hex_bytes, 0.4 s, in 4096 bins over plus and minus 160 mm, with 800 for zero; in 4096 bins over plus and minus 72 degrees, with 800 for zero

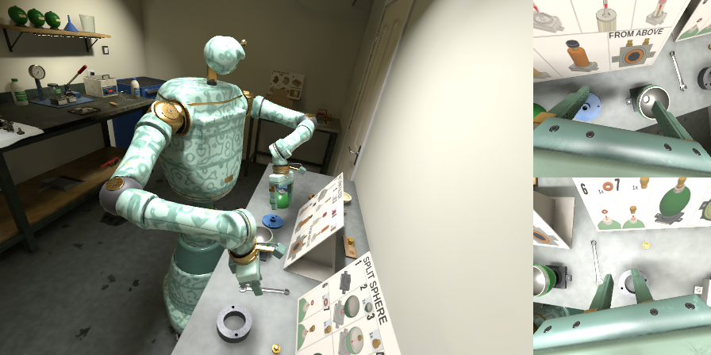R 56 554 449, 35 93 10, 7 8 -99, 32. L 144 548 839, 19 94 -28, -60 -12 -79, 110. Base. Camera 733, 7 47 88, 99 -14 0

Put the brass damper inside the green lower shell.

8DC9DAAC67357E6992B51800382680866817791003800800800
